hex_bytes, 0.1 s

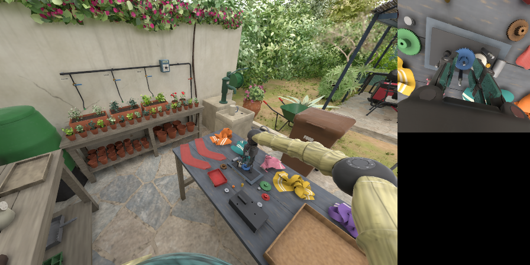R 350 713 674, 0 100 -1, -56 0 83, 34. Base. Camera 808, 0 56 83, 100 0 0

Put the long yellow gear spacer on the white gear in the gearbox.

80A7F373A800800800B19800800800
